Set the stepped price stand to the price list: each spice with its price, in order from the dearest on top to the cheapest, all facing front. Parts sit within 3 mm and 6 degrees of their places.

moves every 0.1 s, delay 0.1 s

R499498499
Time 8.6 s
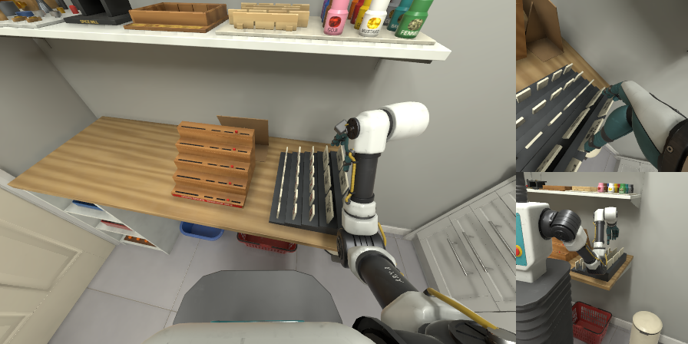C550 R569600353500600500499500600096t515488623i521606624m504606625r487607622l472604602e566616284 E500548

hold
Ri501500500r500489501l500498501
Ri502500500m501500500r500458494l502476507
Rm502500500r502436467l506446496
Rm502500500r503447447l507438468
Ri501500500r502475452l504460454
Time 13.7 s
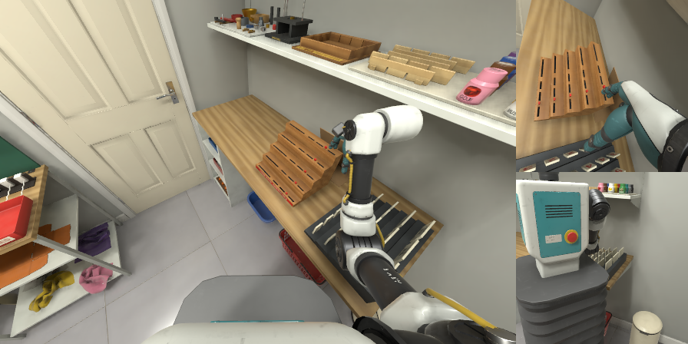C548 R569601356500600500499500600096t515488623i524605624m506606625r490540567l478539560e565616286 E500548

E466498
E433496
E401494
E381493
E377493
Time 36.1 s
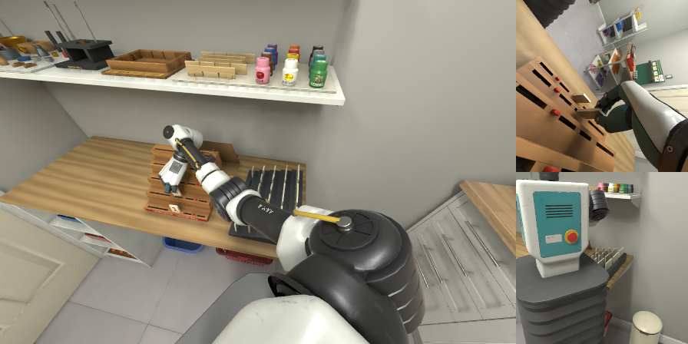C546 R415638362455589509481500402002t515539624i524555626m506556625r490542556l478542550e484596318 E455546

Rt503511496r499501500
hold
R501498498
hold
hold
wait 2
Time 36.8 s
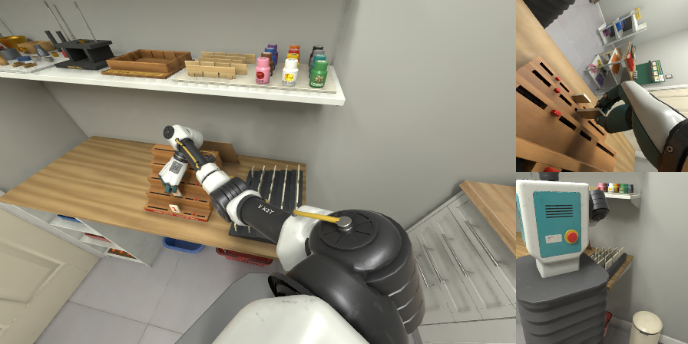C546 R416638362455589509481500402002t515539624i524555626m506556625r490543556l478542550e484597318 E455546

R499498498498502499500
R499499498496503497500
R499500498496503498500
R500500499
R500502498
R500503498
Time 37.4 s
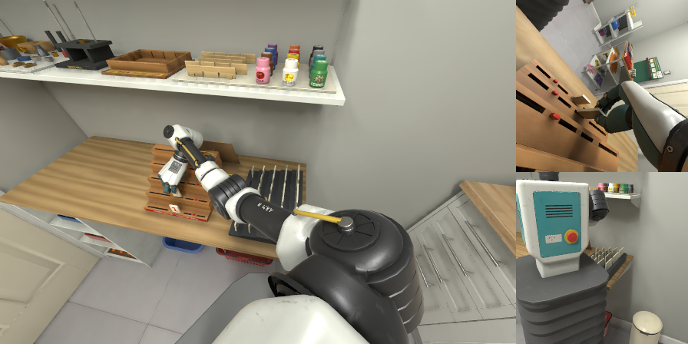C546 R415639362458590506477496403002t515539624i524555626m506556625r490543556l478542550e484595319 E455546

R500505498
R501505498
R500504498
R500504498
R500503499
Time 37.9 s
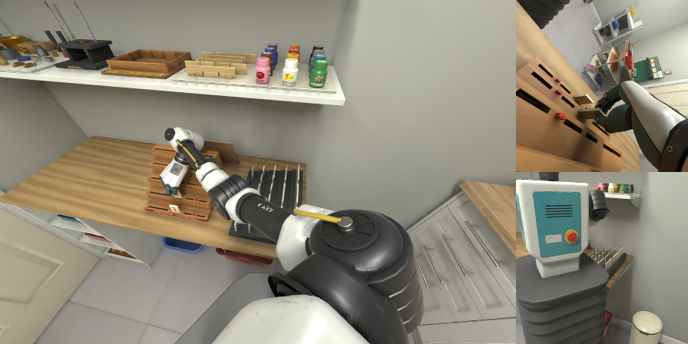C546 R415642361458590506477496403002t515539624i524555626m506556625r490543556l478542550e483595319 E455546

R501502499
hold
R500498498
hold
hold
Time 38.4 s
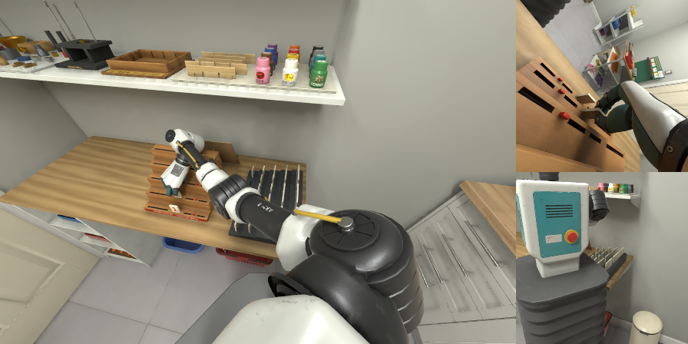C546 R415643362458590506477496403002t515539624i524555626m506556625r490543556l478542550e483595319 E455546

hold
Rt502508498i499495498m500497499
Rt501502500i500498500m500499500
Rt500499500i500501500m500501500
Rt500497500i500504500m500503500
Rt500496499i500504499m500504499
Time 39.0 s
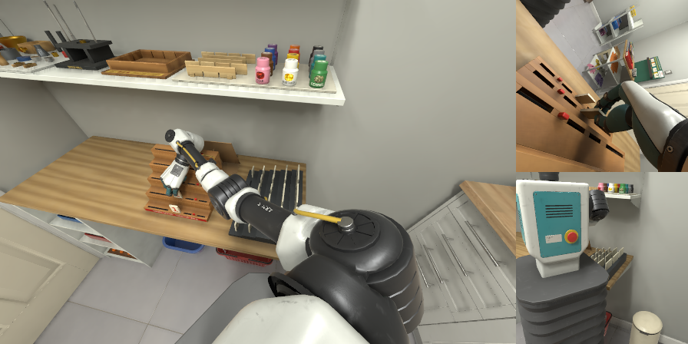C546 R415643362458590506477496403004t515538625i524555626m506557625r490543556l478542550e483595319 E455546

Ri500504500m500504500
Rt500498500i500504500m500501500r500499502l500499501
Rm500500501r500498506l501498505
Rt500499501i499501500r500499504l500498504
R500498497r500499506l501499506
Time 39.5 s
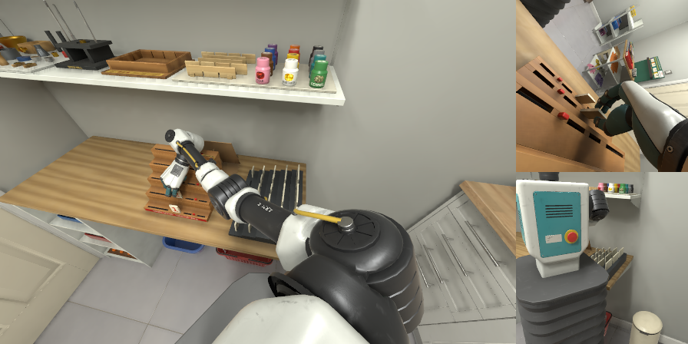C546 R415643362458590506477496403012t515534624i524561626m506560625r490542559l478540553e483595319 E455546

R500497497t500499500r500499505
R500493497m500501500l501500504
R501488498r500500502
R502481498r500500501
R506475500501501500500t500498500i500502500m500502500l500500501
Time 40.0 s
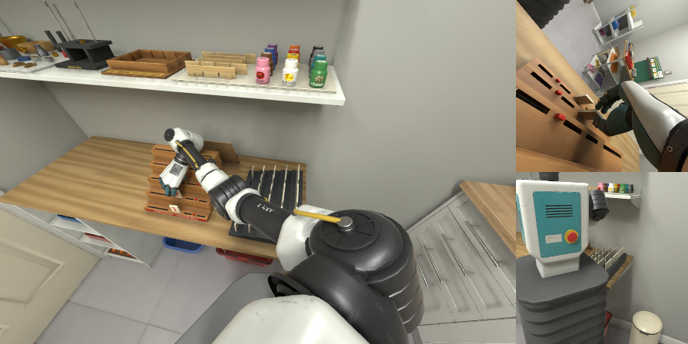C546 R415641361457590506477496403014t515533624i523561626m506561625r490541565l479539559e484595319 E455546

R515472501501505500500m500502500
R527473503501510500500t500498500
R539476505502514500500
R546477507503517501500
R551481508504520501500
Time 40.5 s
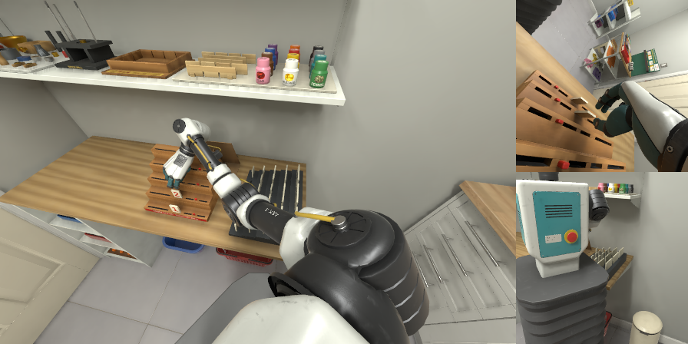C546 R425629363459590513466498406018t515531624i523563626m506563625r490541566l478539560e493605319 E455546

R553483511505522501500
R554490515506524502500
R553496519506526502500
R553504521506527503500
R551508521505528503500
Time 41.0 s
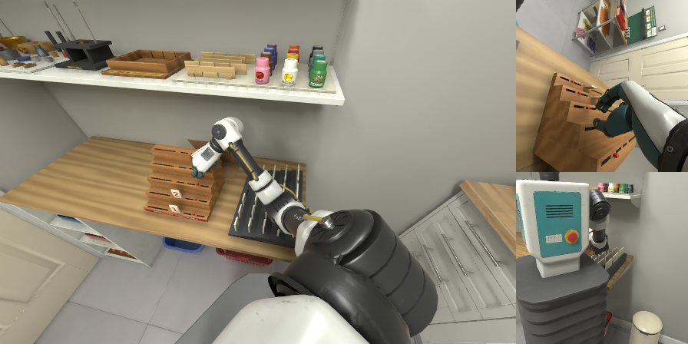C546 R451623371466587536433504426018t515530624i523563626m506563625r490541566l478539560e525615320 E455546

R550512522504529503500
R548513523503529503500
R546514524502528503500
R546515526501528502500
R546516528501527502500
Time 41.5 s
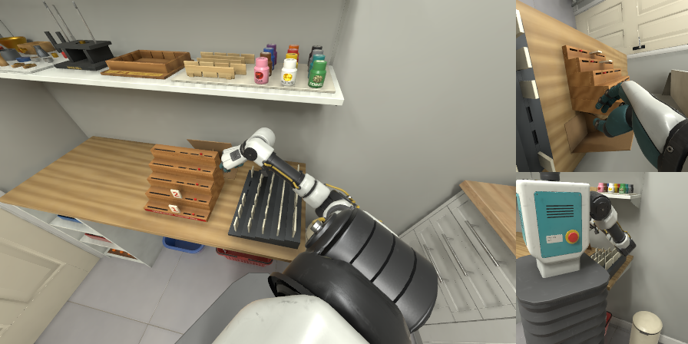C546 R476629384484583553406503467018t515530624i523563626m506563625r490541566l478539560e562609317 E455546

R545516529501526501500
R543516529501523501500
R540516528501521501500
R535515524501517501500
R527513518501512500500
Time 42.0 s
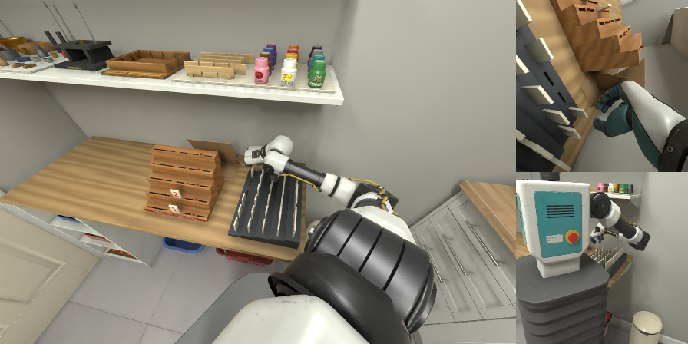C546 R501639400507583556401501512018t515530624i523563626m506563625r490541566l478539560e579597315 E455546

R517511512501506500500
R509509506501503500500
R503504502
hold
hold
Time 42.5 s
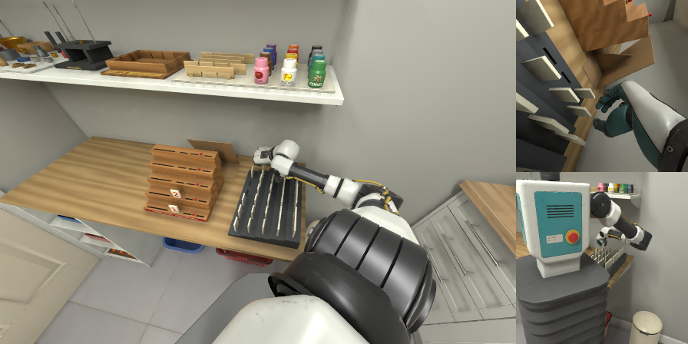C546 R508644404511582556402500520018t515530624i523563626m506563625r490541566l478539560e579598314 E455546

hold
R499499499
hold
R499505499
R499512499t500505500i500494500m500495500
R499518499
R499519499t500505500i500494500m500495500
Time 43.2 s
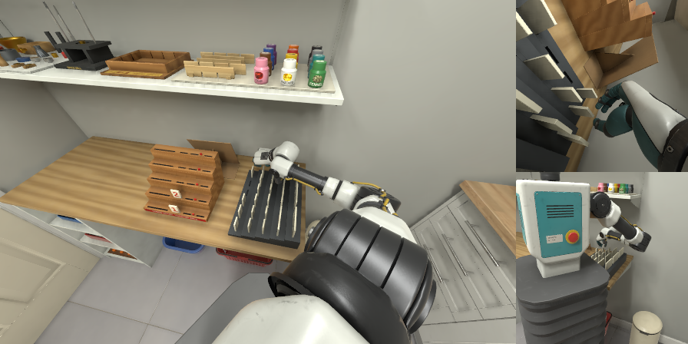C546 R508646404511582556402500520017t515531624i523562626m506562625r490541566l478539560e578600313 E455546

R499515499t500505500i500493500m500495500
R499509499t500504500i500494500m500495500
R499503499t500505500i500494499m500495500
Rt500502500i500496499m500499500
Rt501507498i499495498m500498499l501500499
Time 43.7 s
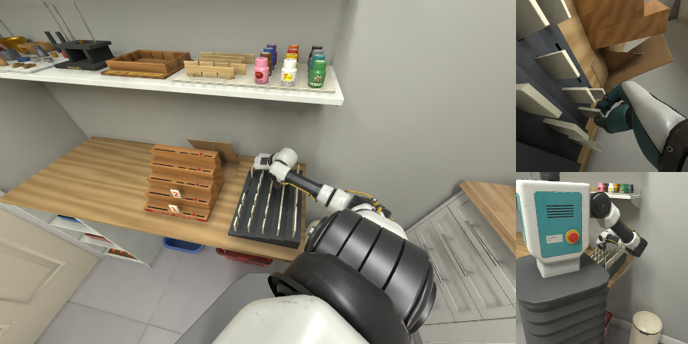C546 R508653404511582556402500520004t514536625i524554627m507555626r490541566l478539560e574606311 E455546

Rt502511496i498494498m499497498r500500497l501500497
R500497499t502514495i498492497m499495497
R499493499t502513495r500500497
R498486499500499499500r500500497l501500498
R495481498500498499500t502512496m500496498l501500498
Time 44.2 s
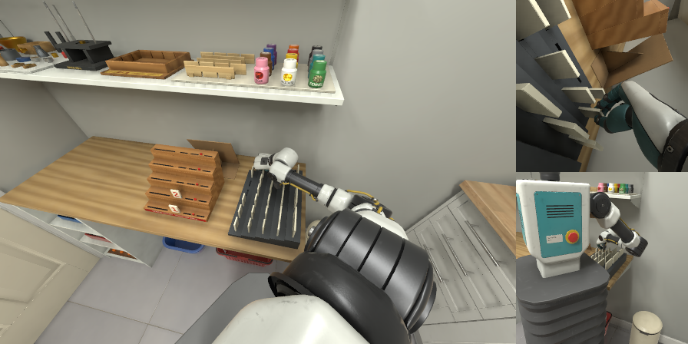C546 R508652404511582556402500520002t515537625i524554626m506554625r490540563l479539557e575606311 E455546

R488481494500495499500r500500497l500500498
R480484488500493499500r500501497l500500498
R475487479499490498500
R474492472499489497500r500501497l500501498
R477496471498489497500
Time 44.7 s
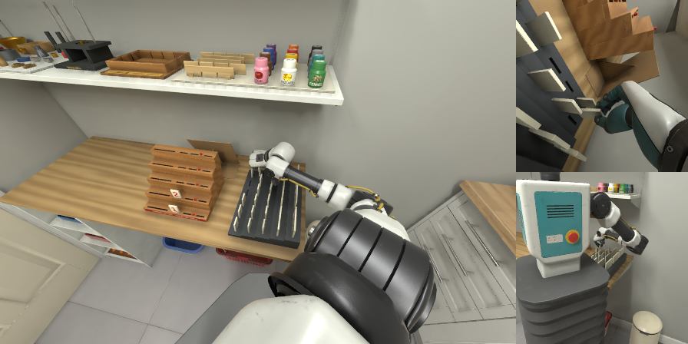C546 R500644398507582557400503509002t514537624i524553626m506555625r490541559l479539554e574604312 E455546

R483499473498490498500
R490499481499493499500r500501498l500501499
R494500487499496500500
R497500493
hold
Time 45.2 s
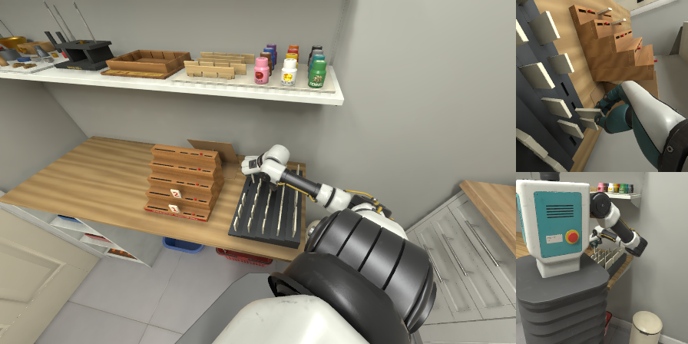C546 R494644389503583556400505497002t514537624i524553626m506555625r490542556l478541552e574606311 E455546

hold
hold
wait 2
R498499500
hold
hold
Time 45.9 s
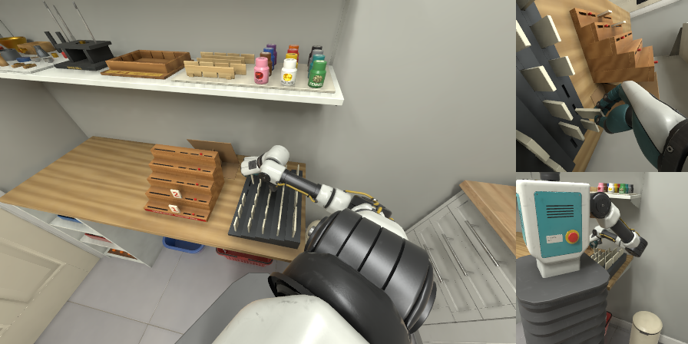C546 R493645389502583555400505496002t514537624i524553626m506555625r490542556l478541551e574606311 E455546

hold
B502501504
B507505515
B511509526
B512510528
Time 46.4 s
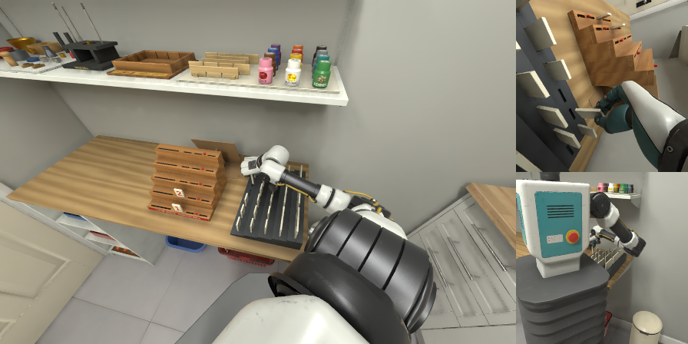C546 R493645389502583555400504496002t514537624i524553626m506555625r490542556l478541551e574606310 E455546

B508507517
hold
hold
hold
hold
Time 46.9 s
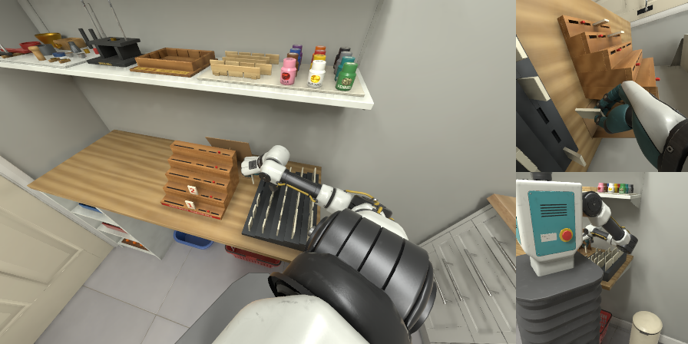C546 R494645389502583555400505496002t514537624i524553626m506555625r490542556l478541551e575606311 E455546

hold
hold
hold
hold
hold
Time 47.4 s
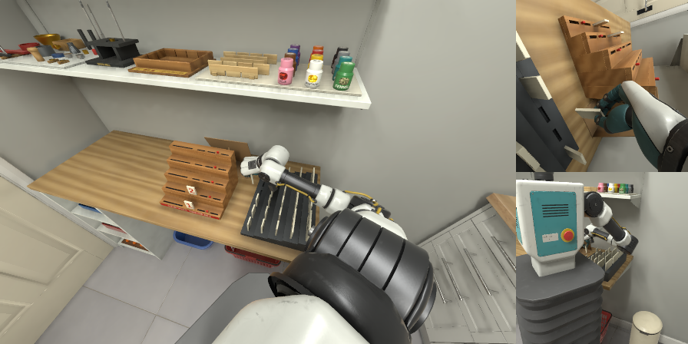C546 R493645388502583555400505496002t514537624i524553626m506555625r490542556l478541551e574607310 E455546

hold
R498496496
R495493493500499500500
R490489487500496500500
R486484482499492500500
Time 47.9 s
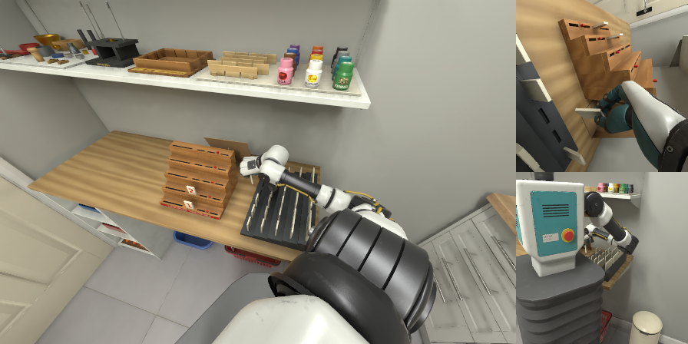C546 R492643387502583555400505495002t514537624i524553626m506555625r490542556l478541551e574606310 E455546

R481478475499486500500
R478473470498482500500
R473469468497478500500
R469467469496476499500
R462468475496473499500
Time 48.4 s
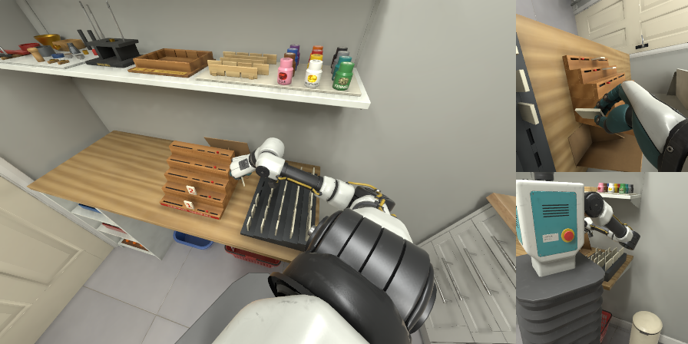C546 R482632374487585551405505468002t514537624i524553626m506555625r490542556l478541551e575601315 E455546

R457472481496472500500
R451477490496470502500t503512496i498492497r500501500l500501499
R448483497496470504500
R446491506498470506500
R447498513499471506500
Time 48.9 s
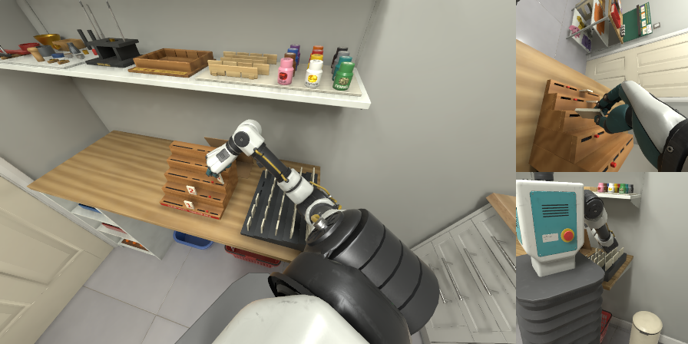C546 R459621367463587534432499427002t515537624i525553626m506555625r490543556l478542551e546612321 E455546

R452503517499474506500
R459505518499477505500
R467507517500482503500
R473508515501487502500
R483509509501492501500
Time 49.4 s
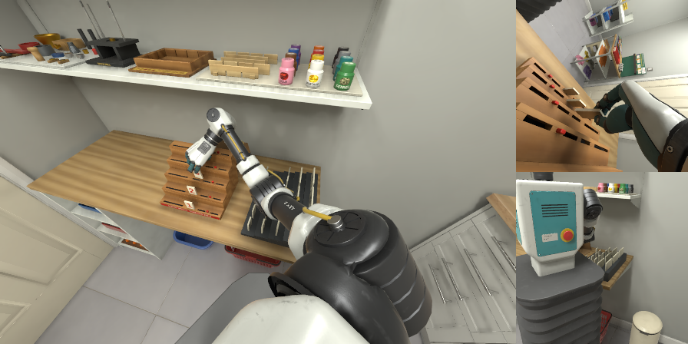C546 R437624375446583514466493406002t515537624i525553626m506555625r490543556l478542551e510604327 E455546

R491507504500496500500
R497504500
hold
hold
hold
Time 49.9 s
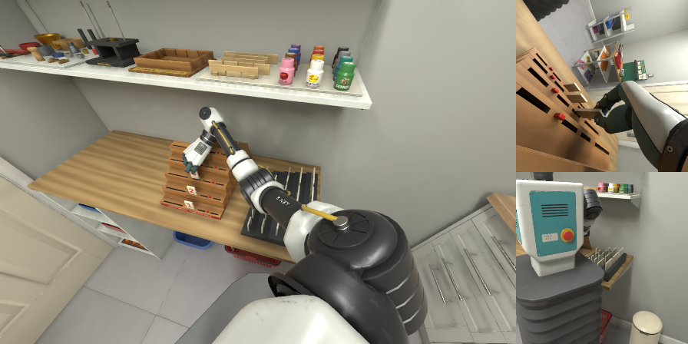C546 R433627377445583510471493404002t515537624i525553626m506555625r490543556l478542551e502598329 E455546

hold
hold
hold
R501498498
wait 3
R500499498501500500500
R500499497502501501500
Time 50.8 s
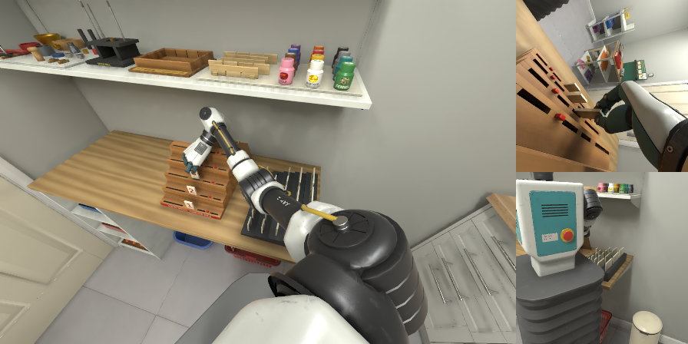C546 R434627377445583511471493404002t515537624i525553626m506555625r490543556l478542551e502598329 E455546

R499500497
R500502497
R500504498
R500505498
R500504499
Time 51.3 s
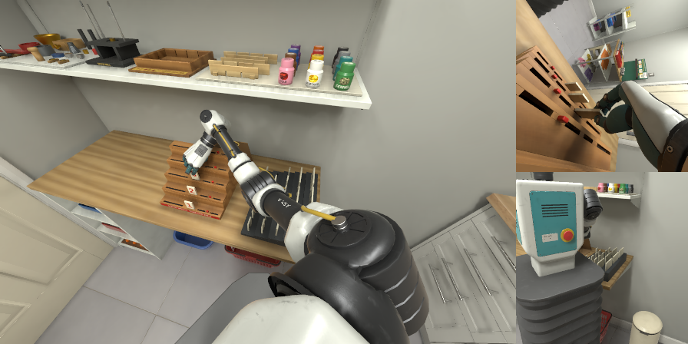C546 R433628377445582512470495405002t515537624i525553626m506555625r490543556l478542551e503600328 E455546

R500504498
R500504498
R500505498
R500503499t504513496i497492497m500496498
hold
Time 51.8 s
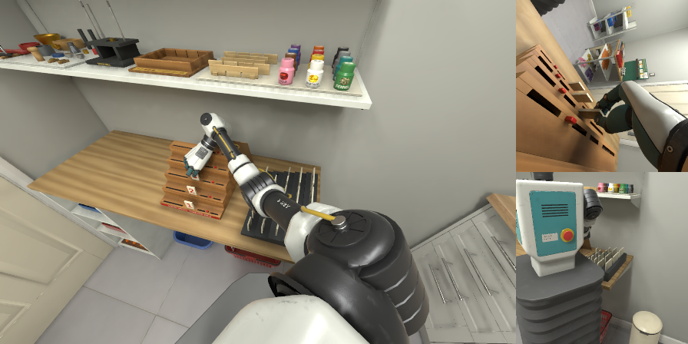C546 R433632377445582512470494405002t515537624i525553626m506555625r490543556l478542551e503601327 E455546

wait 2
Rt502507498i499495498m500498499
R500498498t500501500i500499500m500499500
Rt500498500i500502500m500502500
Rt500496500i500504500m500504500
Rt500495499i500509499m500506499r500499502l500499501
Rr500498504l500499503
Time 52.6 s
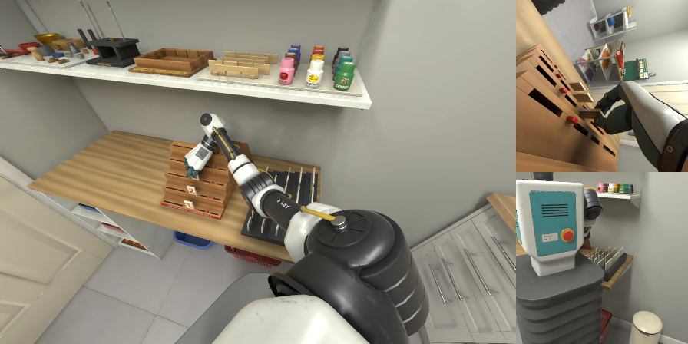C546 R433632377445582512470495405007t515535625i524556626m507558625r490543556l478542551e503601327 E455546

Rt500499500i500504499r500499503l500499505
Rm499500501r500499506l501499504
Ri500499500r500499505l502497504
R500498497r500500504l501498503
R500496497r500500502l501499503
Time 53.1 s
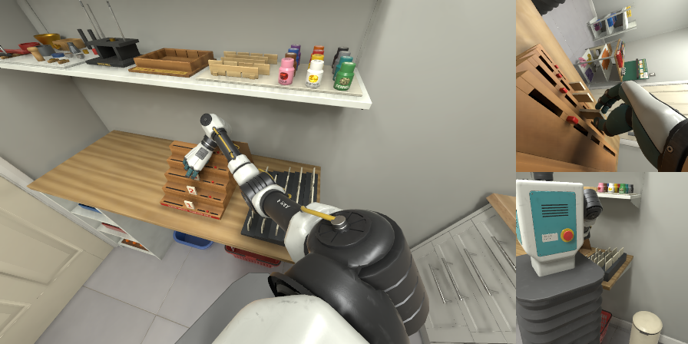C546 R433632377445582512470495405014t515533624i524561625m506561626r490540564l479539557e503601327 E455546

R500493497r500500502
R500487498
R501480499l500500501
R506478499501501500500t500498500i500502500m500503500
R515480497501503500500
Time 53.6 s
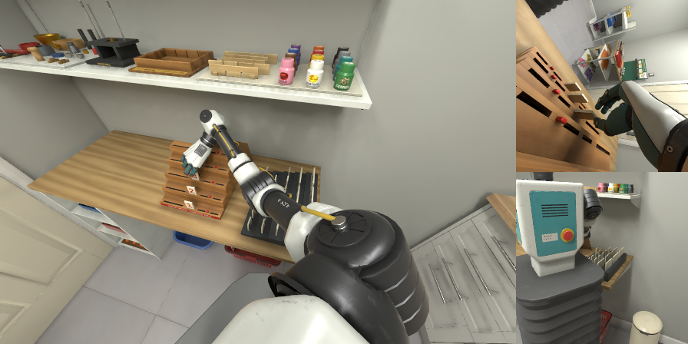C546 R434627376445582513470495405014t515533624i524561625m506561626r490540565l479539559e503600327 E455546

R527485496500508499500
R539490495500512499500
R549493494501516499500
R554495494501517498500
R555496497501518498500
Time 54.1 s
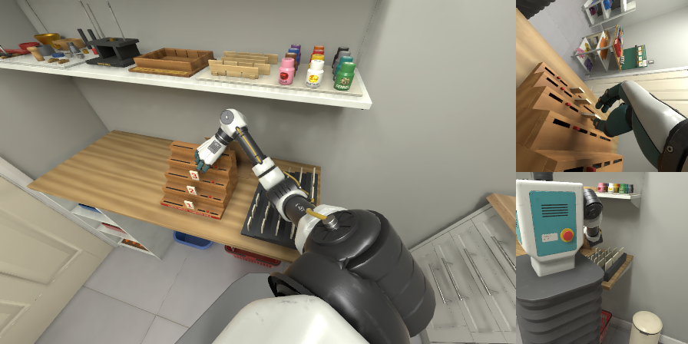C546 R451621375450583524453497412018t514531624i524563625m506563626r490540566l479539559e523608327 E455546

R553497503501518498500
R552497510502518498500
R549497518502517498500
R546497525502517498500
R542498532501519499500
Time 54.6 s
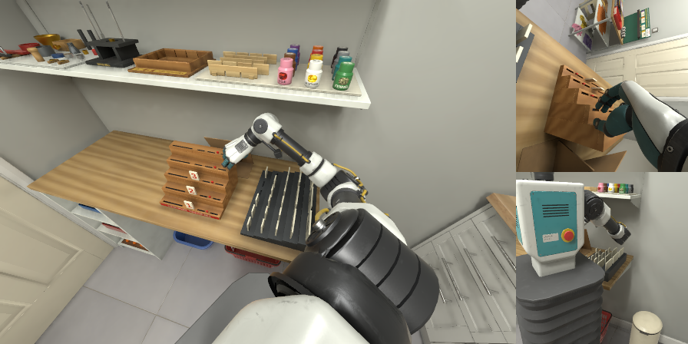C546 R480620383464584541426502433018t514531624i524563625m506563626r490540566l479539559e567594327 E455546

R539498536502519500500
R538499540502520500500
R538500540502521500500
R537501539501522501500
R538500539501523501500
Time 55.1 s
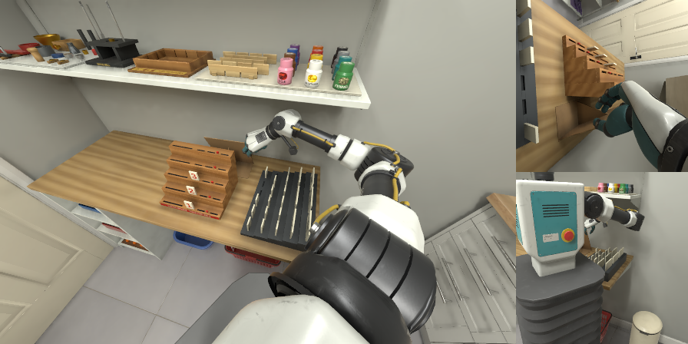C546 R498621401479583552409502459018t514531624i524563625m506563626r490540566l479539559e579577327 E455546

R538500539501523501500
R537501537501523501500
R535502535501523501500
R532501531501520501500
R526500525501515500500
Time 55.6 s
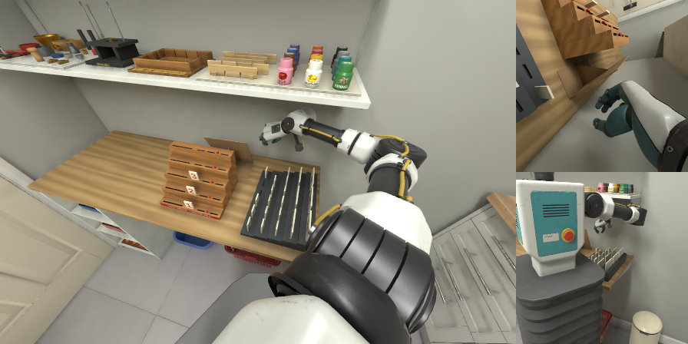C546 R517622420498582557400500497018t514531624i524563625m506563626r490540566l479539559e582571327 E455546

R520500518501510500500
R512500511
R507500505
hold
R500498499
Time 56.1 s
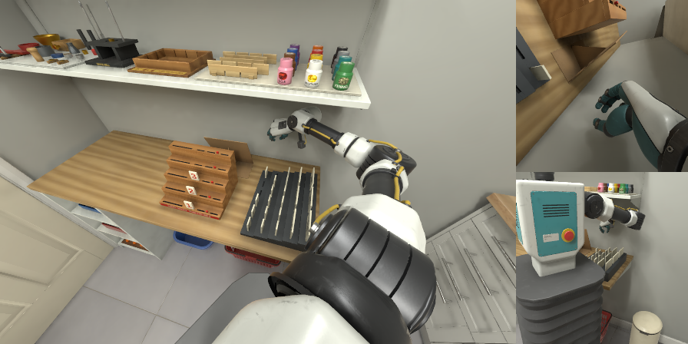C546 R525623427505582557400500509018t514531624i524563625m506563626r490540566l479539559e580576327 E455546

hold
hold
hold
R499498498500501500500
hold
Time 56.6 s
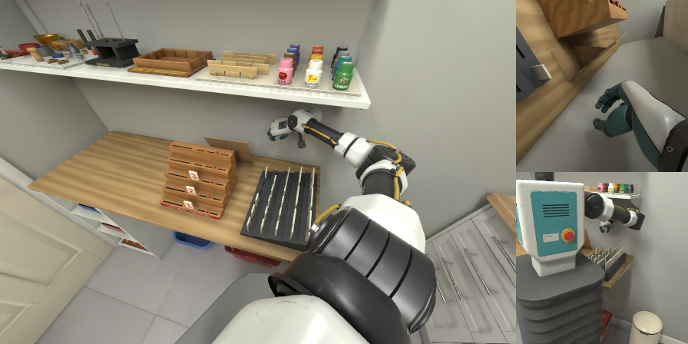C546 R525623428505582557400500509018t514531624i524563625m506563626r490540566l479539559e579576327 E455546

B499508493
B498521482
B498536469
B498546461
B497551457
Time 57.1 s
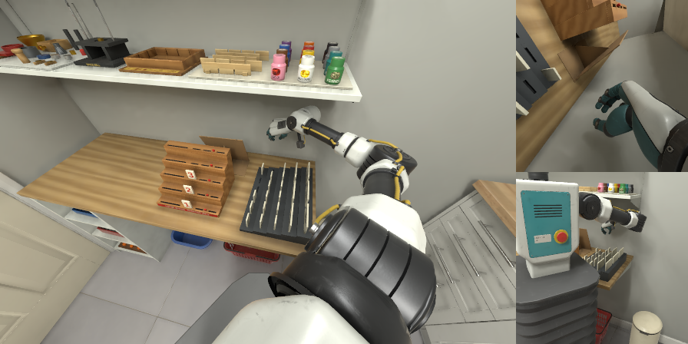C546 R524623426505582557400500509018t514531624i524563625m506563626r490540566l479539559e578575325 E455546

R499497496 B497547460
B498538467
B499522480
R503505507499500500500
hold
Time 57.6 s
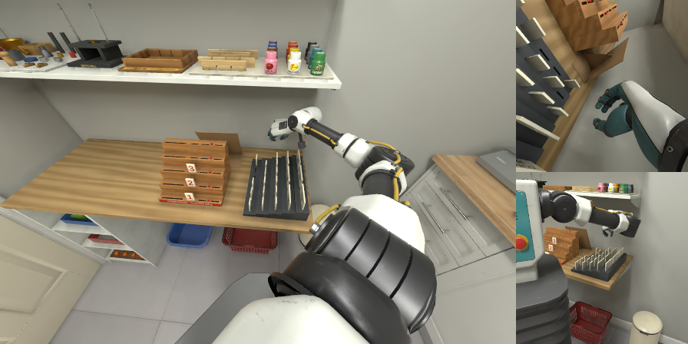C545 R527622429505582558400500509018t514531624i524563625m506563626r490540566l479539559e581577330 E455546

hold
hold
hold
hold
hold
